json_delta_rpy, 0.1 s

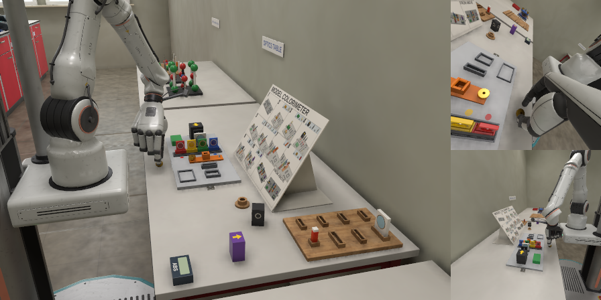R 288 222 36, 0 1 -100, -26 -97 0, 10, tips 22 45 175, 25 90 176, 7 62 101, -14 57 90, -30 56 81. Base. Camera 245 -1022 592, 21 89 -40, 97 -23 -1

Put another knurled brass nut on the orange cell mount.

{"arm": {"position": {"x": 0.1, "y": 0.1, "z": -2.5}, "grip": 0.12, "index": {"index_x": -0.2, "index_y": -1.2, "index_z": -0.3}}}
